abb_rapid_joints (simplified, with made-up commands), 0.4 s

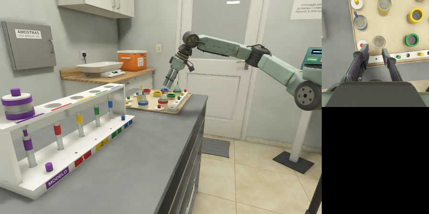R joints 46 108 -79 90 -87 80 -144, 853 34 145, 41 8 -91, 19 -98 0, 36. Torso joints 618. Base. Camera 301 870 343, 56 -77 -32, -81 -59 2
MoveAbsJ [46.1,107.6,-79.1,89.9,-86.8,80.2,-143.9], v10, fine, tool0;
g_MoveTo 35.7;
Set_torso [618.2];
Set_base [0.0,0.0,0.0];

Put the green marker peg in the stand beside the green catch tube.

MoveAbsJ [55.2,103.7,-79.5,91.2,-87.7,77.9,-151.2], v300, fine, tool0;
Set_base [0.1,-0.2,0.0];
